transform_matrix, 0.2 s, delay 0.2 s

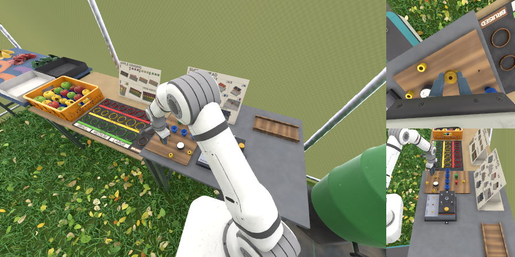R 396 472 72, 0 0 -100, 51 86 0, 28. Base. Camera -3 172 737, 62 19 -76, 29 -96 0
matrix: -0.860 0.511 0.000 0.396 0.511 0.859 0.003 0.472 0.002 0.002 -1.000 0.072; gripper: 0.028
base: 0.000 0.000 0.000

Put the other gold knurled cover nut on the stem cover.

matrix: -0.975 0.223 0.002 0.408 0.223 0.975 -0.002 0.439 -0.002 -0.001 -1.000 0.087; gripper: 0.000
